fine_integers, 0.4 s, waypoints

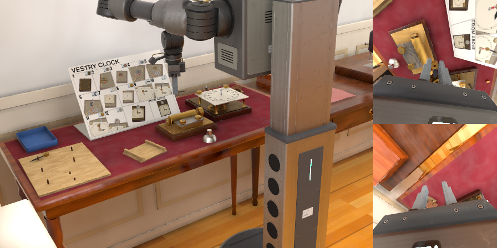R 450 -310 151, 0 -1 -100, -93 36 0, 35. L 396 204 149, 0 0 -100, 90 -43 0, 18. Base. Camera -1165 958 738, 82 -42 -39, -47 -88 -5
45017,-31008,15117,17684,-25889,130,3530,39556,20445,14928,26509,16827,42,1775,0,0,0

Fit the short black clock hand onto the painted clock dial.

45015,-31047,15115,17668,-25887,88,3530,40835,3656,14645,25913,17742,104,33,-6,0,-6
